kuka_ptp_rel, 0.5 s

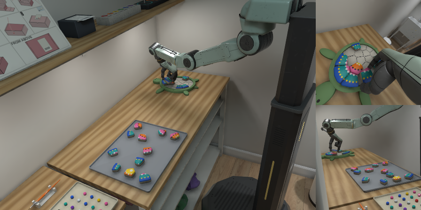R joints 11 57 38 -21 -109 136, 737 -203 77, 25 2 -97, -83 -51 -22, 36, tips 20 18 148, 20 92 150, 8 54 76, -14 51 67. Torso joints 626. Base. Camera -294 1056 893, 57 -62 -53, -77 -63 -9

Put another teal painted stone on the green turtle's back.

PTP_REL {A1 0.21, A2 -0.79, A3 -0.28, A4 0.69, A5 1.42, A6 0.02}
GRIP(20.7)
